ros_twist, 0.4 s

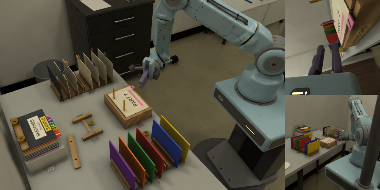R 475 -206 849, 74 65 -19, -15 -12 -98, 19. Base. Camera 806 508 1507, -32 -67 -67, -92 39 5

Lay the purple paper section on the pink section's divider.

twist: {linear: {x: 0.072, y: 0.130, z: 0.045}, angular: {x: -0.65, y: 0.15, z: 0.92}}
gripper: {position: 0.019}
cmd_vel: {linear: {x: 0.000, y: 0.000}, angular: {z: 0.000}}
